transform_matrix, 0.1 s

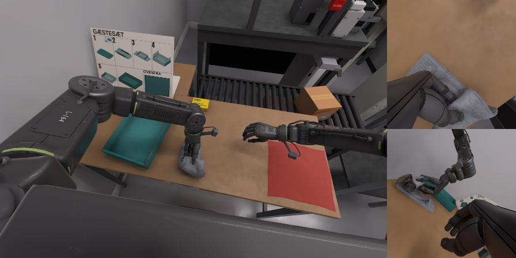R 455 -169 882, 6 46 -89, 13 88 47, 12, tips 12 27 104, 18 51 105, 3 51 105, -11 52 102, -23 54 91. L 343 40 853, -83 0 -56, -56 1 83, 10, tips 13 -23 106, 18 -45 106, 3 -45 107, -11 -45 102, -23 -40 92. Base. Head 8 59. Camera 122 9 1473, 51 8 -86, 14 -99 0
right matrix: -0.990 0.129 0.063 0.455 0.143 0.876 0.461 -0.169 0.004 0.465 -0.885 0.882; gripper: 0.012; thumb: 0.012 0.027 0.104; index: 0.018 0.051 0.105; middle: 0.003 0.051 0.105; ring: -0.011 0.052 0.102; little: -0.023 0.054 0.091
left matrix: -0.006 -0.562 -0.827 0.343 -1.000 0.008 0.002 0.040 0.006 0.827 -0.562 0.853; gripper: 0.010; thumb: 0.013 -0.023 0.106; index: 0.018 -0.045 0.106; middle: 0.003 -0.045 0.107; ring: -0.011 -0.045 0.102; little: -0.023 -0.040 0.092
base: 0.000 0.000 0.000
head: 0.145 1.027

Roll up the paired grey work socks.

right thumb: 0.012 0.027 0.105; index: 0.018 0.052 0.105; middle: 0.003 0.051 0.106
left matrix: 0.099 -0.465 -0.880 0.349 -0.995 -0.043 -0.089 0.045 0.003 0.884 -0.467 0.846; gripper: 0.000; thumb: 0.013 -0.030 0.105; index: 0.018 -0.041 0.104; middle: 0.004 -0.041 0.105; little: -0.023 -0.039 0.092
